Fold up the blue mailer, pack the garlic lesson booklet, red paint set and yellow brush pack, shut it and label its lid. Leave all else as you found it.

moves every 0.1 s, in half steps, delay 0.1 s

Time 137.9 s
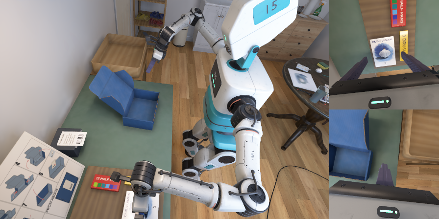C547 R489665477466594504510500599000e556599536 L494685297500600500506500600128e568625286

L502548500
L502558498
L500554498
L500544500
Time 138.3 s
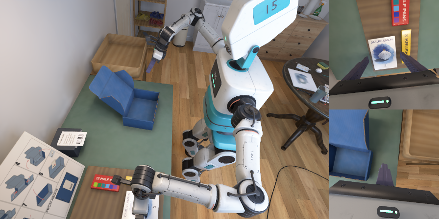C547 R489665477466594504510500599000e556599536 L494695297500600500506500600119e569627286

L500530500
L500516500
hold
hold
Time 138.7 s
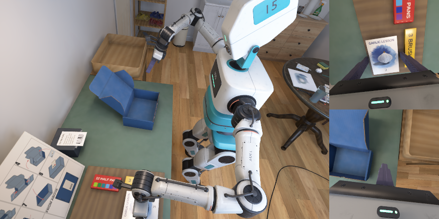C547 R489665477466594504510500599000e556599536 L494701297500600500506500600119e568627286

hold
L500498500500500500480
hold
L500500500
hold
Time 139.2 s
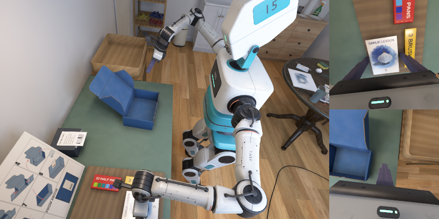C547 R489665477466594504510500599000e556599536 L494701297500600500506500600105e569627286

hold
hold
L500478500500500500492e498490498
L500434500
L499406510
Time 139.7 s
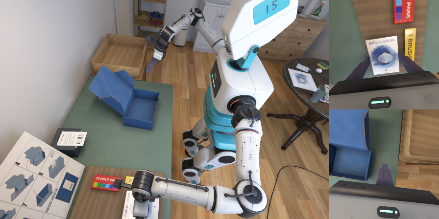C547 R489665477466594504510500599000e555599536 L494697297500600500506500600104e569626286

L498404528
L494426555500502498500
L492458581
Re502500500 L490484599500502500500e463488515
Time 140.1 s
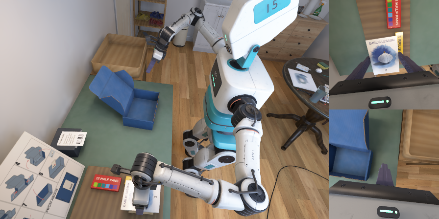C547 R490665477466594504510500599000e555599536 L493679305500600500506500600104e564624288

L488496605500502500500
L488498603502502500500
L490500603
L490500603502504500500
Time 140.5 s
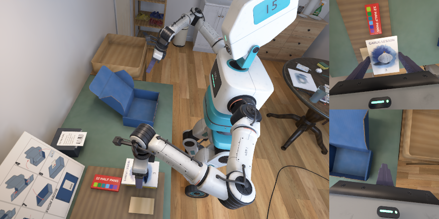C547 R489665477466594504510500599000e556599536 L491678328500600500508500600104e554622292

L490498605
L490500605e445488538
L490500605502502500500
L490498603
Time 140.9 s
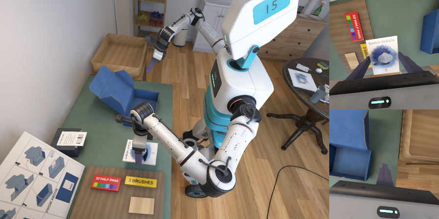C547 R489665477466594504510500599000e556599536 L489678351500600500509500600104e541620301

L490500603500502500500
L490502603500504500500
L490500605e447488566
L492502605
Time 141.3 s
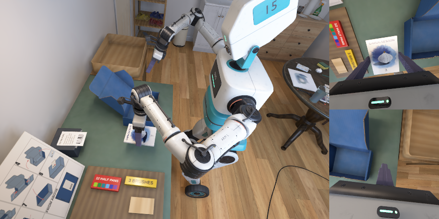C547 R489665477466594504510500599000e556599536 L487678374501600499511501599104e529618316

L496502603502502502500
L498506602
L498506604
L498506604500502500500
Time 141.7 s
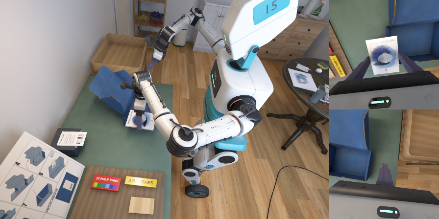C547 R489665477466594504510500599000e556599536 L486679397500600500512500599104e519618333

L498506604e473494590
L498506602
L498506602502502502500
L498506580
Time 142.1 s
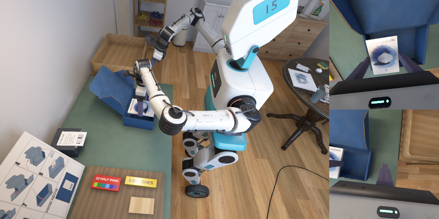C547 R489665477466594504510500599000e556599536 L486681420501600499513501599104e515618354

L499502538
hold
L500498498
hold
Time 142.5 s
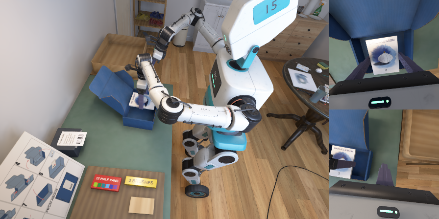C547 R489665477466594504510500599000e556599536 L486681427500600500514500599104e514618358

hold
L496538500
L492578501
L492596501e498544502
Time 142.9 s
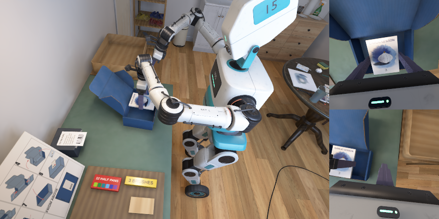C547 R490665477466594504510500599000e556599536 L486687428500600500514500599104e514623358

L496588500500500500500e500538502
L500560500e500528502
L502532500
L500514498
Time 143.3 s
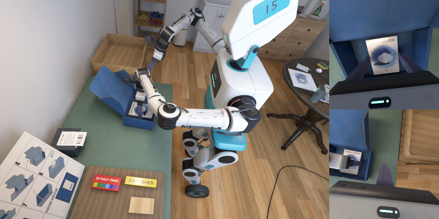C547 R489665477466594504510500599000e556599536 L485703428500600500514500599104e514629359

hold
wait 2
L500500500500500500511
hold
hold
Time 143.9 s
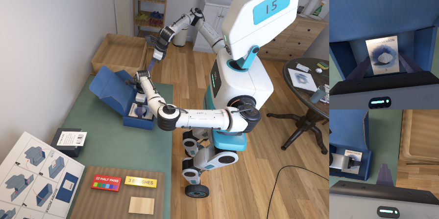C547 R489665477466594504510500599000e556599536 L485704427500600500514500599104e514630359

hold
hold
hold
L500474500
L500432500
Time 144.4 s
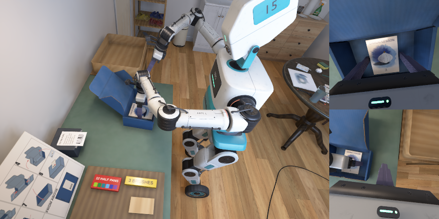C547 R489665477466594504510500599000e556599536 L485704427500600500514500599115e514629359

L502402494
L503398486e503446486
L501414462e506452467
L503442430e509472437
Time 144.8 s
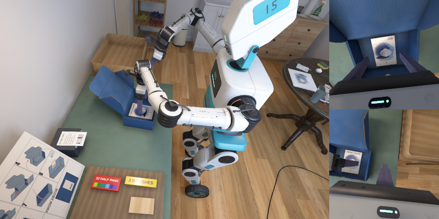C547 R489665477466594504510500599000e556599536 L485683425500600500514500599115e515618354

L503470406500500500500e516486415
R500500500 L504490395
L506500395500498500500
L504502395
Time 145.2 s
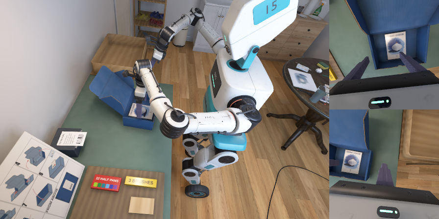C547 R489665477466594504510500599000e556599536 L486677405499600501514499599115e519617334

L500502394498500500500
L494502394498500502500
L482500397e541498435
L468498398500498502500
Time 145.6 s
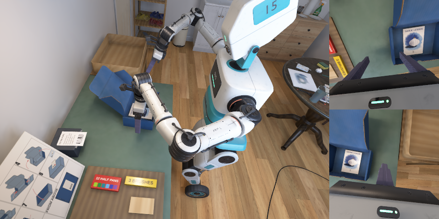C547 R489665477466594504510500599000e556599536 L485678381497600501513499599115e528618317

L458496403
L453498405498498502500
L447498408498498504500
L445496410
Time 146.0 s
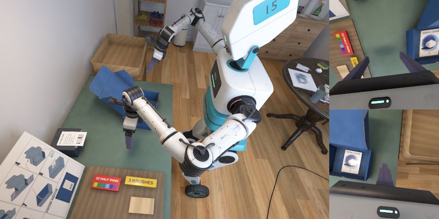C547 R489665477466594504510500599000e556599536 L475677360496600501512499599115e534620309

L445496408498498504500e507498491
L447496408498498504500e508492493
L447502408498498504500
L449512408498498504500
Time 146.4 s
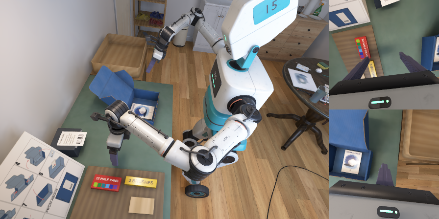C547 R489665477466594504510500599000e556599536 L463676340494600501511499599115e535619308

L457528411
L465546416500500504500
L479546437
L490524471
